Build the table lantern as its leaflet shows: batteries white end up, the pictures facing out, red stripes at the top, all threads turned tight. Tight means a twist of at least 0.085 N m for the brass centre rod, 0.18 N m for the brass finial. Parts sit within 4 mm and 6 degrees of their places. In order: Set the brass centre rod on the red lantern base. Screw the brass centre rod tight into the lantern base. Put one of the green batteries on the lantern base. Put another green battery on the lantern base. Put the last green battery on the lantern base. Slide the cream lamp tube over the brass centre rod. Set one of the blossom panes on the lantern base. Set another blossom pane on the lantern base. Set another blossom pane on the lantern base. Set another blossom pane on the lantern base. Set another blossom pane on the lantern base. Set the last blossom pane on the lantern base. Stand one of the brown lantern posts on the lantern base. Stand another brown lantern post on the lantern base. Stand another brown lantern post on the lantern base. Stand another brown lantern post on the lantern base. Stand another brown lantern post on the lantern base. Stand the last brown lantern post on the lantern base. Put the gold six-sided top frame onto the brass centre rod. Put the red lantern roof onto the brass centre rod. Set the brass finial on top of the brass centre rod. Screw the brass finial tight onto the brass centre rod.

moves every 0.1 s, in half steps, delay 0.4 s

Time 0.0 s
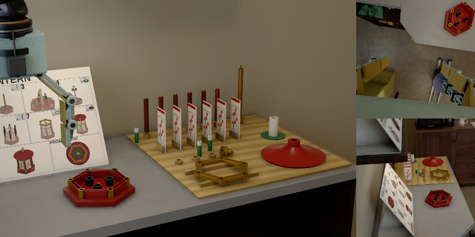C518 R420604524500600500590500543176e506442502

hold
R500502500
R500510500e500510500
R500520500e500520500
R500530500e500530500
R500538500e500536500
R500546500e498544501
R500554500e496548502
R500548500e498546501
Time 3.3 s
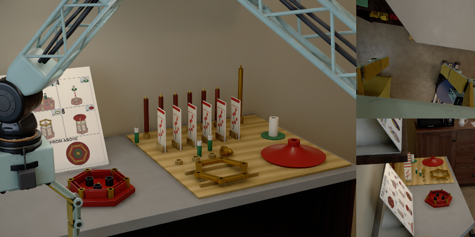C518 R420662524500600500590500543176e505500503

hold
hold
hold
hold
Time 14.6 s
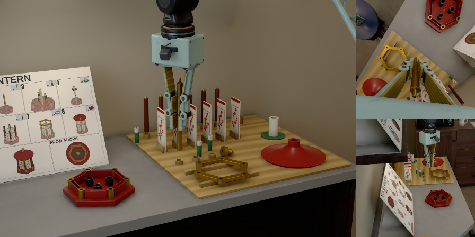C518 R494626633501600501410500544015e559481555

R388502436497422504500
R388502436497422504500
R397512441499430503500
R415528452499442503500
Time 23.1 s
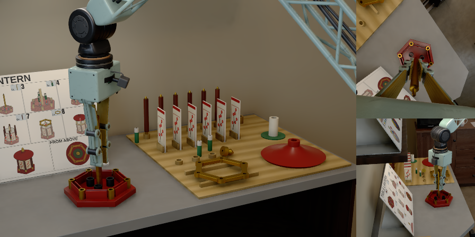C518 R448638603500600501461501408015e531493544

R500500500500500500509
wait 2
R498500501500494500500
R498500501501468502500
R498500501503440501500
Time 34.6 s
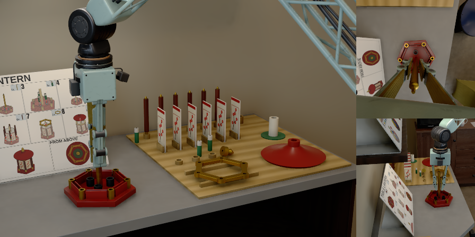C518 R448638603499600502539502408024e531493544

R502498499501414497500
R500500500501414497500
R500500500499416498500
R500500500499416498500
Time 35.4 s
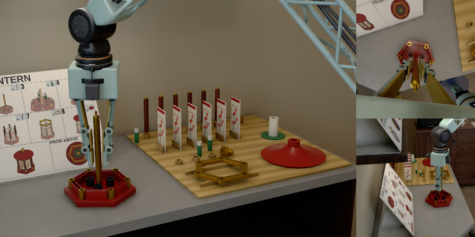C518 R448638603499600502599501516024e531493544

R500500500501414497500
R500500500501414497500
R500500500502416499500
R500500500502416499500
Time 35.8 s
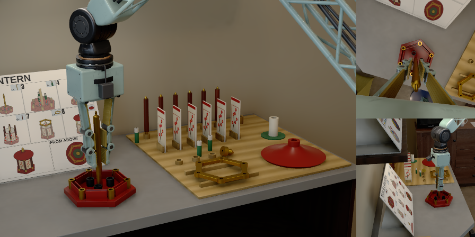C518 R448638603499600502570500571024e532492544

R500500500501414497500
R500500500501414497500
R500500500501414497500
R500500500502416499500
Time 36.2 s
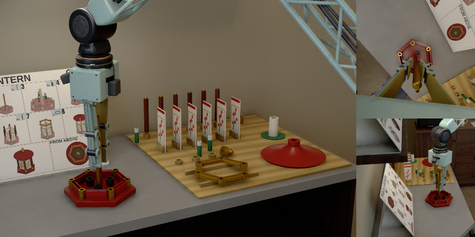C518 R448638603498600502516498599024e532492544

R500500500502414499500
R500500500501414497500
R500500500501414497500
R500500500501416497500
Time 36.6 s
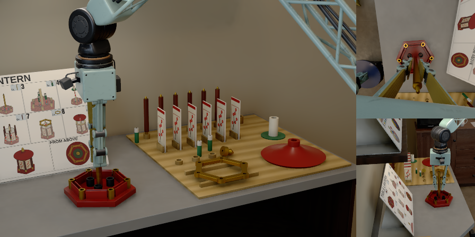C518 R448638603499600502454498589024e531492544

R502500499502416499500
R500500500502414499500
R500500500501414497500
R498500501501414497500
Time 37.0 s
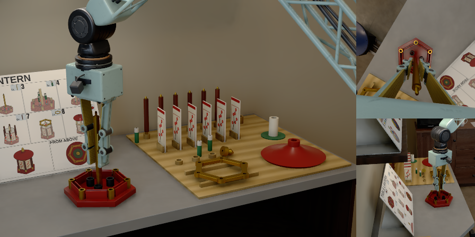C518 R448638603499600502411498545024e531493544

R500500500501414497500
R500500500500414500500
R500500500500416500500
R501500502502436499500
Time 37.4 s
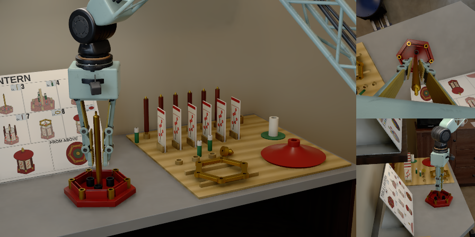C518 R448638603499600502401499485024e531492543

R500500500502470499500
R500500500500494500500
R500500500
R500500500500502500476
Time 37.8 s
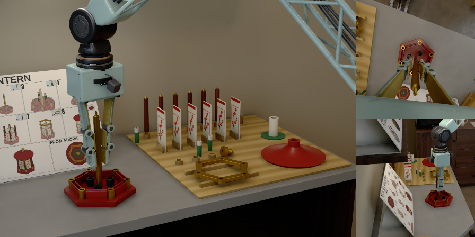C518 R448638603498600502425500433024e532492544

hold
R500500500
hold
hold
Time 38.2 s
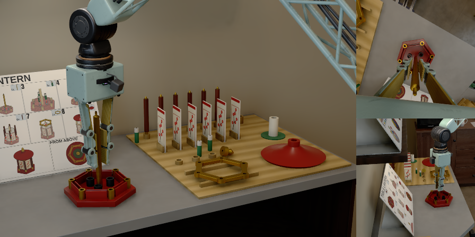C518 R448638603498600502427500431024e532492544

R500500500500522500500
R500500500498554501500
R500500500498578501500
R500500500499586503500
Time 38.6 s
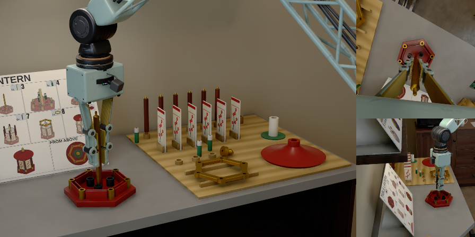C518 R448638603498600502427500432015e532492544

R500500500499586503500
R500500500497584504500
R500500500497586504500
R500500500499586503500
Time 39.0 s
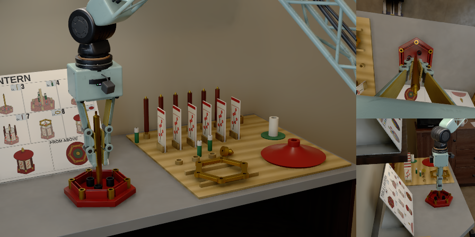C518 R448638603499600502406500467015e531493544

R500500500499586503500
R500500500500586504500
R500500500500584504500
R500500500500584504500
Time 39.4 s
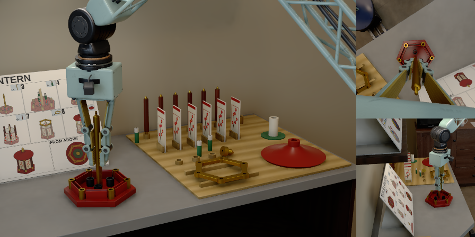C518 R448638603500600502406499535015e531493544

R500500500500586504500
R500500500500586504500
R500500500500586504500
R500500500502586504500
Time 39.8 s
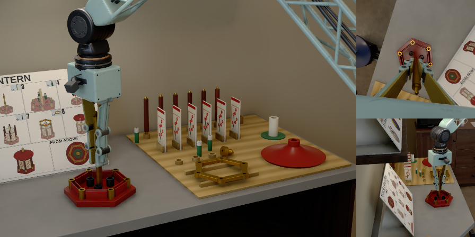C518 R448638603500600502445499583015e531493544

R500500500502586504500
R500500500501584502500
R500500500499586503500
R498500501499586503500
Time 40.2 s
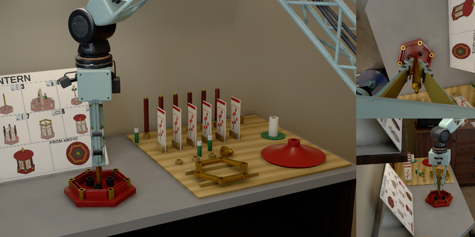C518 R448638603499600501505499600015e531493544

R500500500499586503500
R500500500499584503500
R500500500499586503500
R500500500499586503500
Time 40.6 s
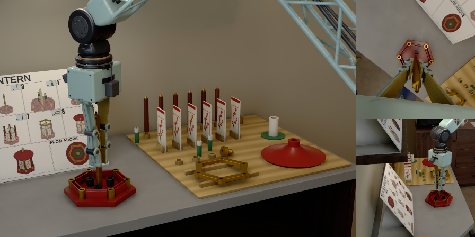C518 R448638603499600502556499583015e531493544

R500500500499586503500
R500500500499586503500
R500500500499586503500
R500500500497586504500
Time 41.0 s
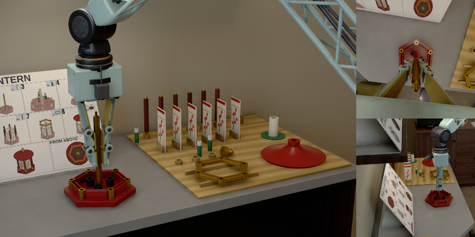C518 R448638603499600502594500535015e531493544

R500500500498586505500
R500500500500584504500
R500500500500584504500
R500500500500586504500
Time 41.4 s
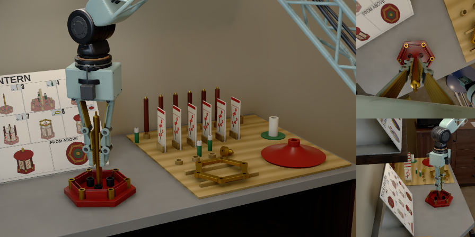C518 R448638603500600502594501466015e531493544

R500500500500586504500
R500500500502584504500
R500500500502586504500
R500500500502586504500
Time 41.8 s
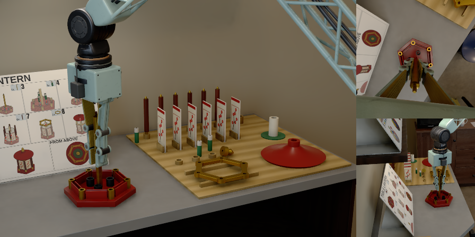C518 R448638603500600501562501422015e531493544

R500500500502586504500
R500500500502578504500
R500500500501548502500
hold
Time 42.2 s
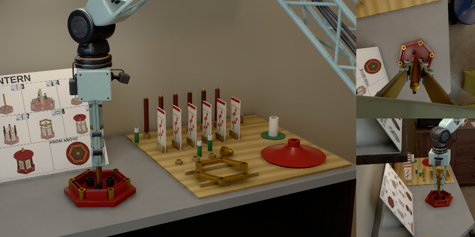C518 R448638603500600501497501400015e531493544

hold
hold
hold
hold
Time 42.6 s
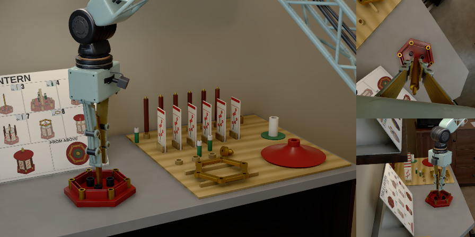C518 R448638603499600502461501408015e531493544

hold
hold
R500502500500500500510
R500502500500500500509
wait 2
R500500500500492500500
R500498500502462499500
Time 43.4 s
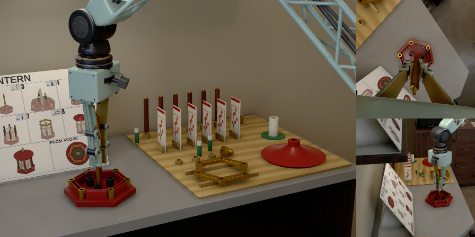C518 R448638603499600502461501408015e531493544

R500498500502432499500
R500500500502416499500
R500502500501414497500
R500500500501414497500
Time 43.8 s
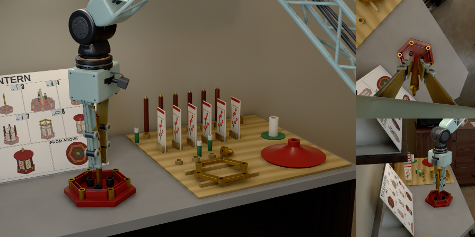C518 R448639603499600502466501406024e531493544

R500498500501414497500
R500500500502414499500
R500500500500414500500
R500500500501414497500
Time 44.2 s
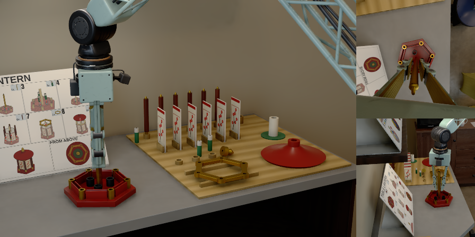C518 R448639603499600502532502405024e531493544

R501500502501414497500
R499500498501414497500
R501500502501416497500
R500500500502416499500
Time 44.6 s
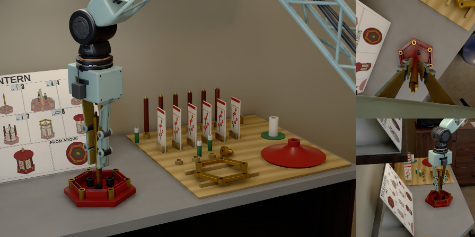C518 R448638603498600502577503436024e531492544

R500502500501414497500
R502500499501414497500
R500500500501414497500
R500500500502414499500
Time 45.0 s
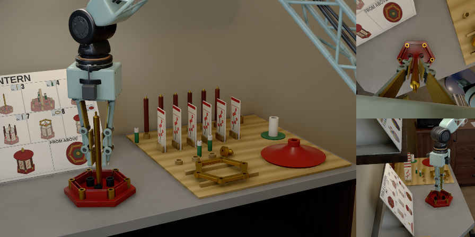C518 R448638603499600502600501493024e531493544

R500500500502414499500
R500500500501414497500
R500498500501414497500
R498500501501416497500
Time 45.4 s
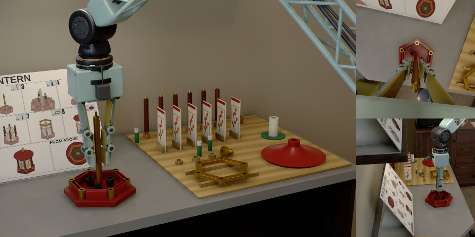C518 R448639603499600502580500560024e531492544

R500500500501416497500
R500500500501414497500
R500500500501414497500
R500500500500416500500
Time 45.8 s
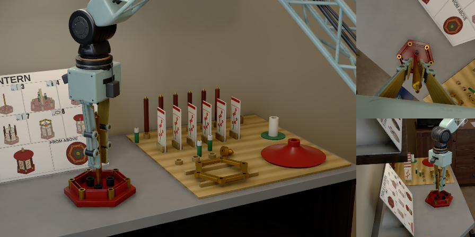C518 R448639603499600502538498593024e531493544

R500500500500416500500
R502500499502414499500
R500500500501414497500
R500500500501414497500
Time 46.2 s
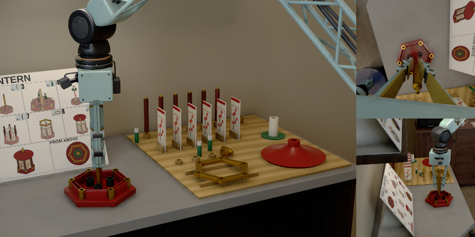C518 R447639603499600502469498595024e531493544

R500500500501414497500
R500500500502416499500
R500500500502414499500
R500500500502414499500
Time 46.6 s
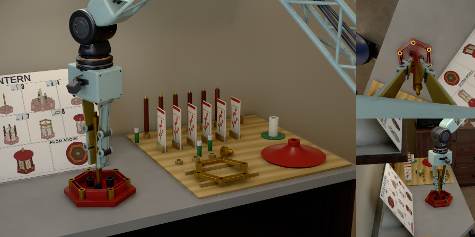C518 R448639603499600502419498559024e531493544

R500500500501414497500
R500500500501416497500
R500500500501414497500
R500500500502414499500
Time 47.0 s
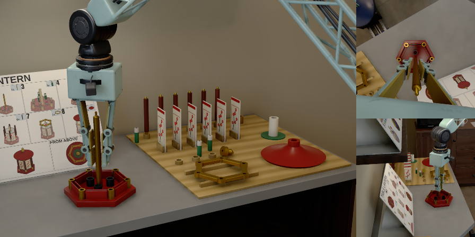C518 R448638603498600502400498500024e531492544

R500500500502436499500
R500500500500470500500
hold
hold
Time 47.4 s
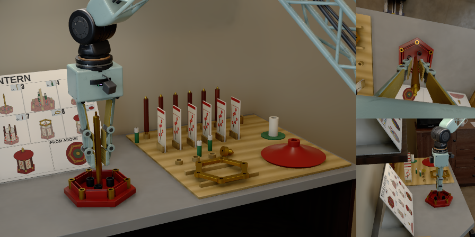C518 R448639603499600502419500441024e531493544

R500500500500502500476
hold
hold
hold
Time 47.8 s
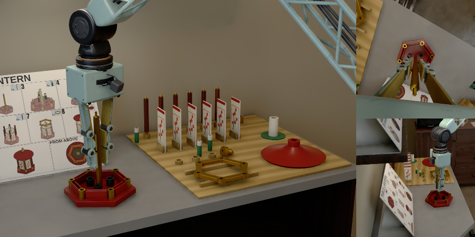C518 R448639603498600502428500431024e531493544

hold
hold
hold
R500500500500522500500
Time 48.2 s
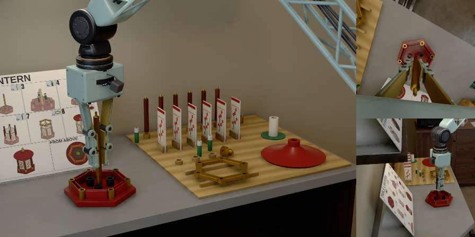C518 R448639603498600502427500431015e531493544

R500500500498556501500
R500500500498578501500
R500500500499584503500
R499500498499586503500
R499500498499586503500
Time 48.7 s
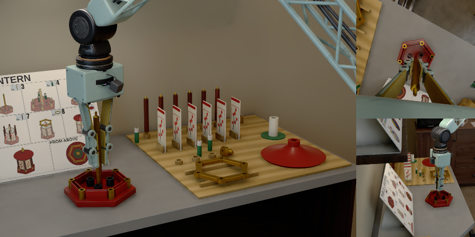C518 R448639603499600502420500440015e531493544

R499500498497586504500
R500500500498586505500
R500500500500586504500
R499500498499584503500
